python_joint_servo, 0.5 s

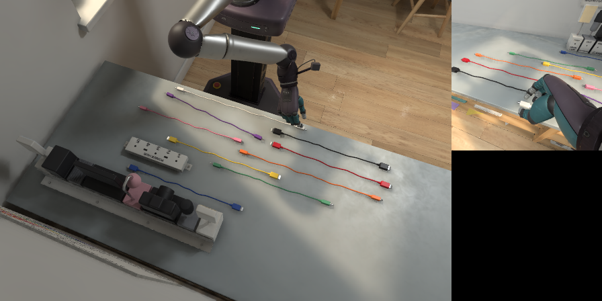R joints 7 92 56 126 16 -73 -24, 338 343 821, 0 55 -84, 100 1 0, 12, tips 15 28 125, 15 65 125, 6 43 74, -10 40 67, -21 39 59. Torso joints 733. Base. Camera 969 316 1797, -39 -17 -90, -37 93 -1
arm.servo_j([0.117, 1.601, 0.978, 2.207, 0.271, -1.270, -0.413])
arm.gripper.move(0.012)
arm.move_thumb(0.015, 0.028, 0.125)
arm.move_index(0.015, 0.065, 0.125)
arm.move_middle(0.006, 0.043, 0.074)
arm.move_ring(-0.010, 0.040, 0.067)
arm.move_little(-0.021, 0.039, 0.059)
torso.move(0.733)
base.move(0.000, 0.000, 0.000)

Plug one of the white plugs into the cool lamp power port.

arm.servo_j([0.115, 1.649, 0.928, 2.143, 0.207, -1.227, -0.406])
arm.move_index(0.015, 0.066, 0.126)
arm.move_middle(0.006, 0.043, 0.075)
arm.move_ring(-0.010, 0.040, 0.066)
